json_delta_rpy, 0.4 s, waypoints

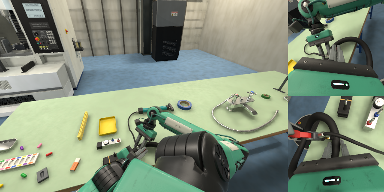R 308 -453 30, 19 55 -81, 95 -33 0, 28. L 246 -396 112, -21 -92 -33, -79 35 -49, 3. Camera 92 -83 640, 37 -75 -54, -90 -44 0

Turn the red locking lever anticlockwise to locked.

{"right": {"position": {"x": 0.0, "y": -0.4, "z": 1.6}, "rotation": {"roll": -0.4, "pitch": -1.6, "yaw": 1.0}, "grip": 0.17}, "left": {"position": {"x": 7.6, "y": -3.0, "z": 2.9}, "rotation": {"roll": 6.3, "pitch": 13.9, "yaw": 1.2}, "grip": 0.00}}
